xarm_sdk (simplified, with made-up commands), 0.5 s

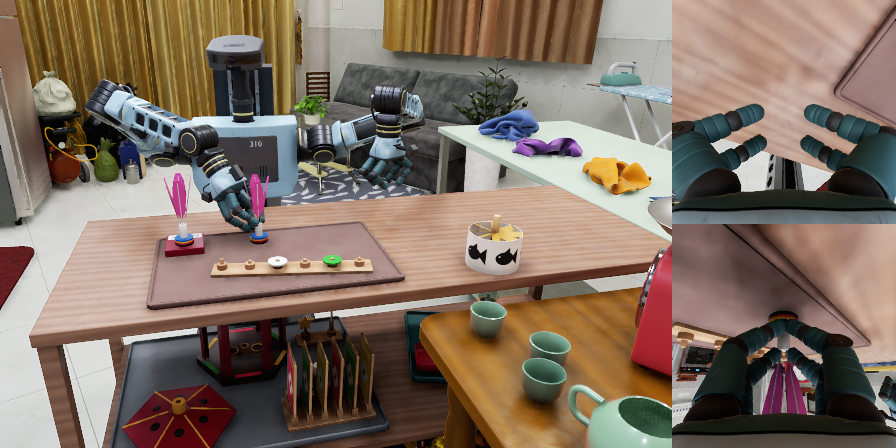R 551 35 890, 39 51 -77, -79 61 0, 0, tips 19 -5 130, 19 8 130, -19 9 131, -19 -10 131. L 430 364 919, 0 0 -100, 54 -84 1, 34, tips 19 25 109, 19 -25 109, -19 -25 110, -19 25 109. Base. Camera 1669 94 1332, -92 11 -37, 11 99 0
right.set_servo_cartesian([550.9, 35.4, 889.8, 179.7, 40.0, -128.0])
right.set_gripper_position(0)
right.move_thumb(18.6, -4.8, 130.3)
right.move_index(18.6, 8.3, 130.4)
right.move_middle(-18.6, 9.4, 130.8)
right.move_ring(-18.6, -10.0, 131.0)
left.set_servo_cartesian([429.7, 363.6, 918.8, 179.6, -0.1, 32.6])
left.set_gripper_position(259)
left.move_thumb(18.6, 25.2, 109.4)
left.move_index(18.6, -25.1, 109.3)
left.move_middle(-18.6, -25.5, 109.7)
left.move_ring(-18.6, 25.0, 109.2)
base.move(0.0, 0.0, 0.0)

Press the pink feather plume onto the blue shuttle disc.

right.set_servo_cartesian([550.7, 35.1, 878.6, 179.3, 38.2, -128.2])
right.move_thumb(18.6, -2.2, 129.2)
right.move_index(18.6, 5.0, 128.8)
right.move_middle(-18.6, 2.2, 129.4)
right.move_ring(-18.6, -2.4, 128.8)
left.set_servo_cartesian([431.2, 363.7, 918.3, 179.7, 0.0, 32.6])
left.move_thumb(18.6, 26.4, 109.5)
left.move_index(18.6, -25.5, 109.2)
left.move_middle(-18.6, -26.1, 109.7)
left.move_ring(-18.6, 25.6, 109.1)
base.move(0.0, 0.1, 0.0)
